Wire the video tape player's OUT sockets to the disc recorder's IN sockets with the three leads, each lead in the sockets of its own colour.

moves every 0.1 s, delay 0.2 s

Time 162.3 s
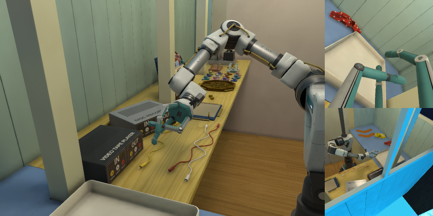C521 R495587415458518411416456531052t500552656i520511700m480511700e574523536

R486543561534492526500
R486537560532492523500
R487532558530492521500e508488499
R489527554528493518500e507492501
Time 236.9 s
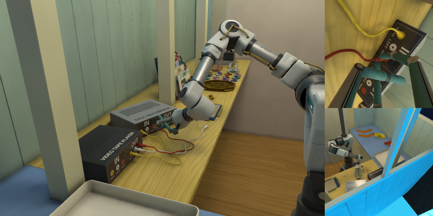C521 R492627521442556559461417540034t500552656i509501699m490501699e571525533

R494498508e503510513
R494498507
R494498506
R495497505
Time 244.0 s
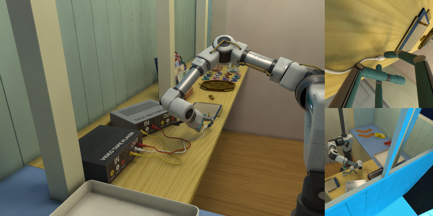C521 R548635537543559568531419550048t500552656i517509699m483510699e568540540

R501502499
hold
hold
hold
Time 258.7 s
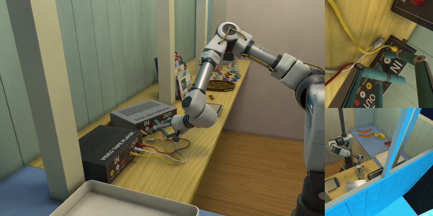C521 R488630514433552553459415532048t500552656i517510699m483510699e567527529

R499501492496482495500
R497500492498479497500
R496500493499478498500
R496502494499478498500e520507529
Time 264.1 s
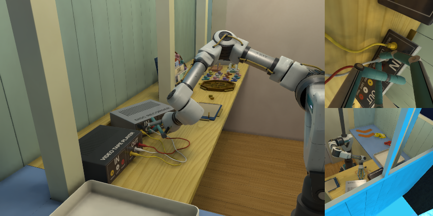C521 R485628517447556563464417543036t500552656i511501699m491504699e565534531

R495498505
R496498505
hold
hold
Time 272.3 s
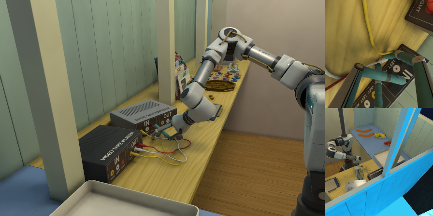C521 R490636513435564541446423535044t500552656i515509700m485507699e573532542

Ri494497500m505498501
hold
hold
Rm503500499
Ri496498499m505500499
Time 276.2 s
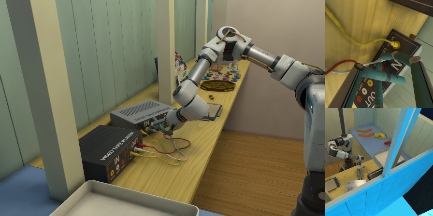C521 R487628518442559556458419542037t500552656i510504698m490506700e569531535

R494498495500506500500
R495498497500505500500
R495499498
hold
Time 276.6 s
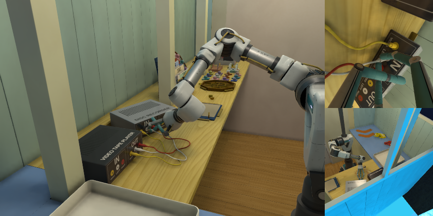C521 R486628517446559560460420544036t500552656i510504698m490505700e567532533

R498499500
hold
hold
R499499500501501500500
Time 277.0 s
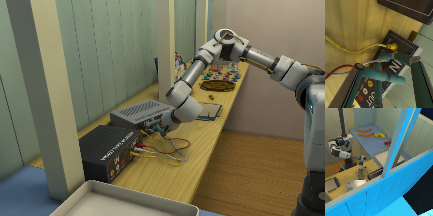C521 R484628517448559561461420545036t500552656i510504698m490504700e566533531

R498499501501502500500
R497499502
R496498503
R497498504
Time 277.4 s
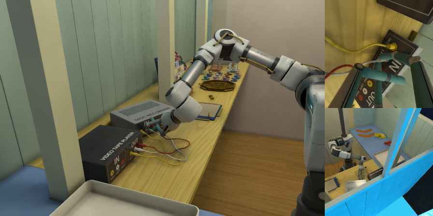C521 R484628517448559562462419545036t500552656i509503698m490504700e565533531

R497498504
R497498503
hold
hold
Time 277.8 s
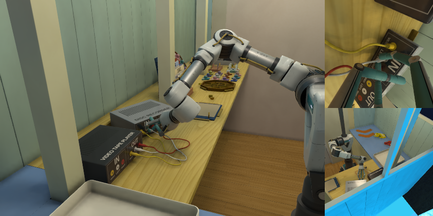C521 R483628518449559562462419545035t500552656i509501697m489504700e565533531

hold
hold
R498499500
R496498502
R495498503
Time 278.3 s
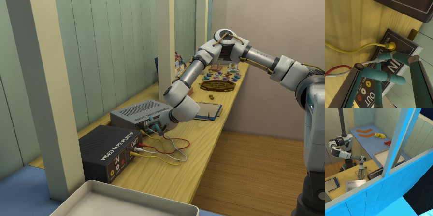C521 R483628518449559562462419545035t500552656i508500697m489504700e565533531

R494498505
R495498505
R496498504
R498499502
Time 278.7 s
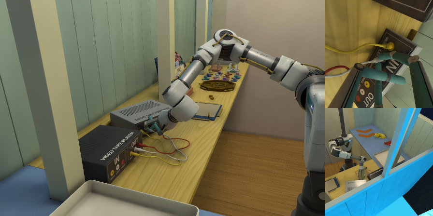C521 R482627519449559562462419545035t500552656i508499697m489505700e565534531

R501500499
R504501495
R505501494
R505501494
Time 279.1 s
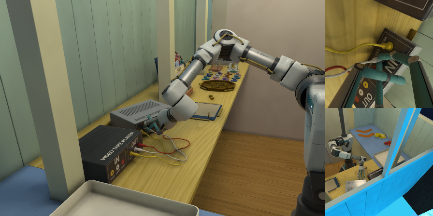C521 R481627519449559562462419545034t500552656i507500697m491507700e565534531

hold
R503500496
hold
hold
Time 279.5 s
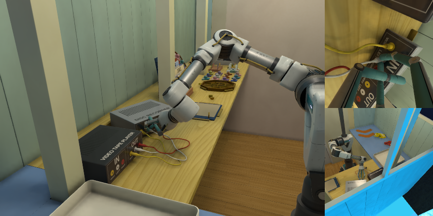C521 R482628518449559562462419545036t500552656i508504698m492510700e565534531

Ri508504499m490505500
Ri507503498m491505499
Ri507503498
Ri507504501m497500500
Ri504503503m500497500
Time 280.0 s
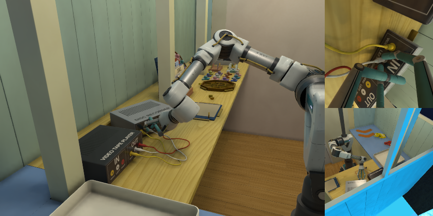C521 R483628518449559562462419545046t500552656i513507696m484514699e565534531

Ri502502503m500496500
hold
Ri499500501
hold
hold
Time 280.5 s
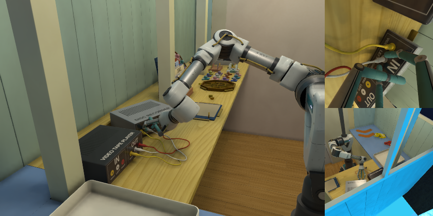C521 R483628518449559562462419545049t500552656i518510699m482511699e565534531

R504499496498498500500
R507499494497497499500
R510498493496495497500
R510499493496495496500
R508499495497496497500
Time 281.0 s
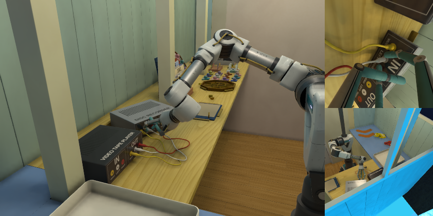C521 R484628517448560560461420546049t500552656i518510700m482511699e566533532

R505499496
hold
hold
hold
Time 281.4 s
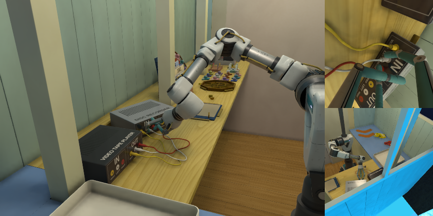C521 R486628516447564556457423547049t500552656i518510700m482511699e568532535

Ri490495500m509494500
hold
Ri492495500m508495500
hold
Rm502499500
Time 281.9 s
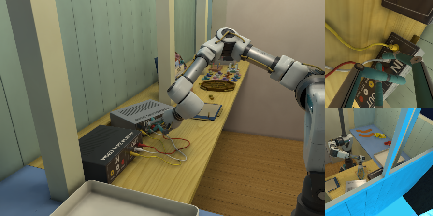C521 R486628515447564556456423547038t500552656i510506700m489506699e568532535

Ri498499499m503499500
Rm504498500
Ri497499498m505498499
Ri496499498m505498498
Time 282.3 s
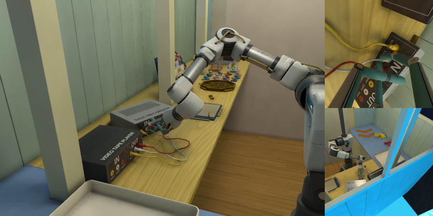C521 R486628515447564556456423547035t500552656i508505700m491505700e568532535

Ri495499498m505499497
Ri494499498
Ri493499499m505499497
Ri492499499
hold
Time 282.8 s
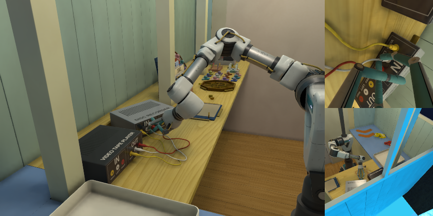C521 R486628515447564556456423547034t500552656i508504699m492504699e568532535

hold
R501499498
hold
R499498499
R498498501
R497498504
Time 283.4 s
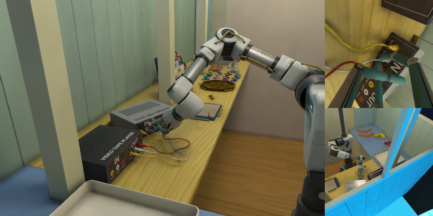C521 R486628515447564556456423547034t500552656i507504700m492504699e568532535

R495498506
R495498507i500502499m501502501
R495498507i500504499m502505503
R496498506500500500500i501508500m506507503
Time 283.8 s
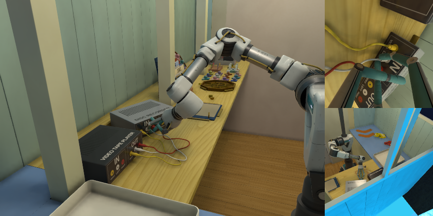C521 R485628516447564556456423547033t500552656i507501699m491502698e568532535

R497499504i500512501m507510502
R499500501i498513502m506512502
R501500497i495513502m503513501
R501500497
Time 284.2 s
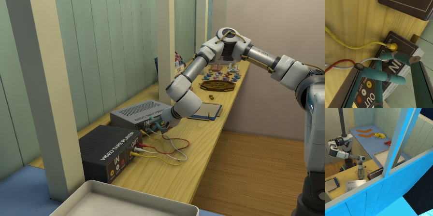C521 R485628517448565555456424547034t500552656i510504699m494503700e569532536

R500499497
R500498499
Ri498492498m499493497
Ri498485497m498489497
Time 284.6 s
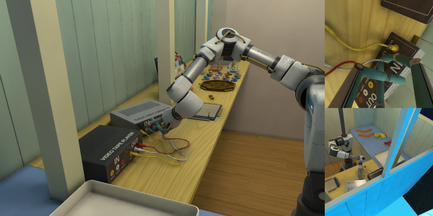C521 R485628516448565555456424547039t500552656i509511701m493510701e568532536

Ri496482495m497486496
Ri495485496m499492498
Ri495495498m501502500
R501499498i499507502m502507502
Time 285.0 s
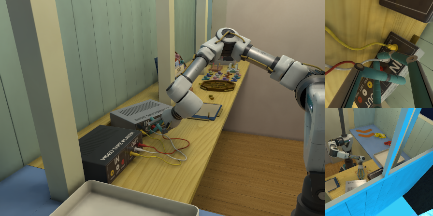C521 R485628516447564556456423547035t500552656i507495697m490497698e568532536

Ri502511503m502507502
Ri507513502m491509501
Ri506513501
Ri503515499
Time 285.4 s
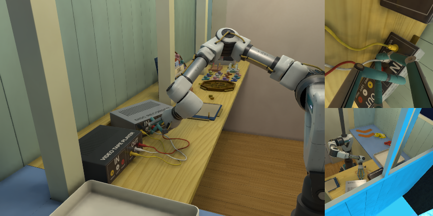C521 R485628516447564556456423547032t500552656i506497698m492503699e568532535

Ri508510500m498502500
Ri508503501
Ri506498501
Ri501496501
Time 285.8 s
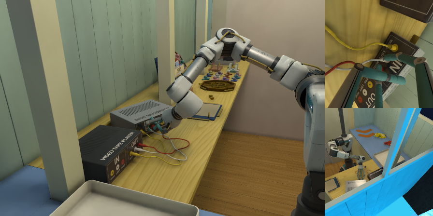C521 R485628516447564556456423547048t500552656i514514698m483510699e568532535

hold
hold
hold
R504489495
R508479491
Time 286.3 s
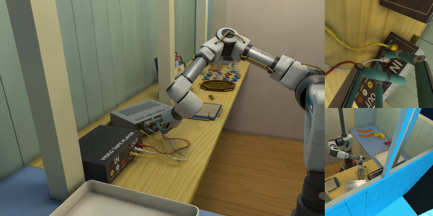C521 R485628516447564556456423547048t500552656i517510700m483510699e568532535

R516467482
R523461474
R530461467e510472489
R533462463
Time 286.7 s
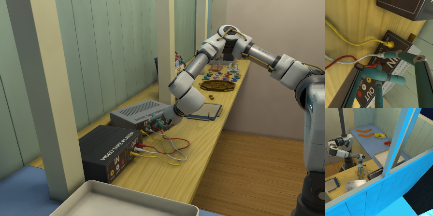C521 R489620512447564556456423547048t500552656i517510700m483510699e571527535

R531468466
R526474471
R517484481
R510491489
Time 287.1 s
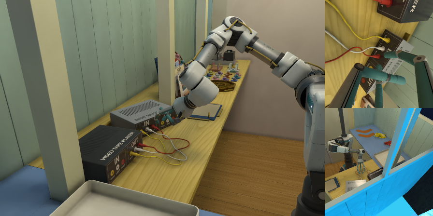C521 R497611503447564555456423547048t500552656i517510700m483510699e573521531

hold
hold
hold
hold
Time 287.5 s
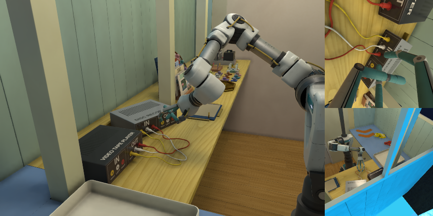C521 R501608500447564556456423547048t500552656i517510700m483510699e573518529

Rt500438542i497498500m503499500
Rt500435540i502501500m498501500
Rt500445527i508504500m492504500
Rt500465506i513508500m487507500
Rt500472504i515509500m485509500
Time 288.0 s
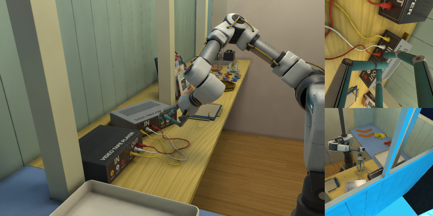C521 R501608500447564556456423547013t500501693i516509700m484509699e573518529

Rt500475502i515509500m485509500
Rt500485500i512507500m488507500
Ri507504500
hold
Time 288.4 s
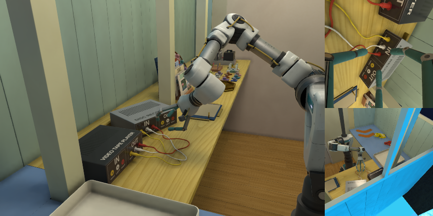C521 R501608500447564556456423547065t500461700i533519700m467519700e573518529

hold
hold
hold
hold
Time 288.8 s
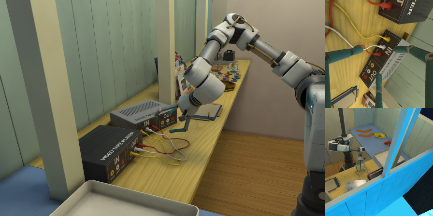C521 R501608500447564556456423547080t500453699i540523700m460523700e573518529

hold
hold
hold
hold
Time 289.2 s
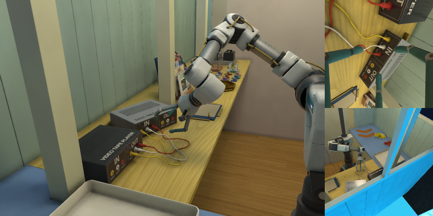C521 R501608500447564556456423547080t500453699i540523700m460523700e573518529

hold
hold
hold
hold
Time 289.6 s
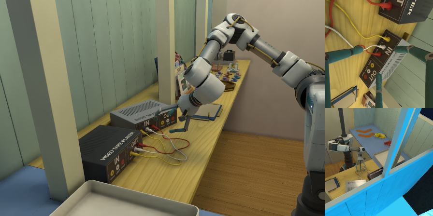C521 R501608500447564556456423547080t500453699i540523700m460523700e573518529

done
